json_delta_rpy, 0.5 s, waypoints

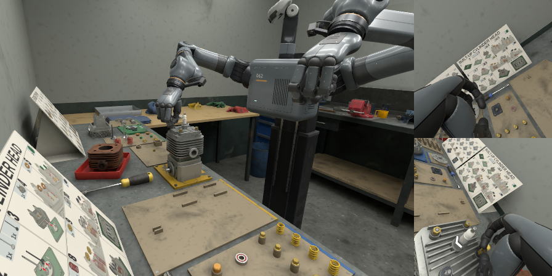R 574 -84 179, -1 -1 -100, 89 46 -1, 0, tips 17 36 106, 25 56 109, 6 44 65, -13 41 58. L 539 374 318, 0 0 -100, -100 0 0, 6, tips 17 -30 108, 25 -62 109, 6 -44 75, -13 -40 66. Base. Camera 977 584 379, -62 -73 -29, -77 64 4

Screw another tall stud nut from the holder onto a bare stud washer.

{"right": {"position": {"x": -5.2, "y": 0.4, "z": -1.1}, "rotation": {"roll": -0.2, "pitch": -0.9, "yaw": -47.9}, "thumb": {"thumb_x": 2.1, "thumb_y": 7.2, "thumb_z": -3.2}, "index": {"index_x": -0.9, "index_y": -9.5, "index_z": -5.3}, "middle": {"middle_x": 0.0, "middle_y": 1.0, "middle_z": -1.1}, "ring": {"ring_x": 0.1, "ring_y": 0.2, "ring_z": -0.3}}, "left": {"position": {"x": -0.3, "y": 0.2, "z": 0.0}, "thumb": {"thumb_x": 0.1, "thumb_y": -0.1, "thumb_z": 0.1}, "index": {"index_x": -0.4, "index_y": 0.8, "index_z": -0.1}, "middle": {"middle_x": 0.0, "middle_y": 0.6, "middle_z": -0.1}, "ring": {"ring_x": -0.2, "ring_y": -0.1, "ring_z": -0.6}}, "base": {"forward": -0.1, "left": 0.0, "turn_left": 0.0}}
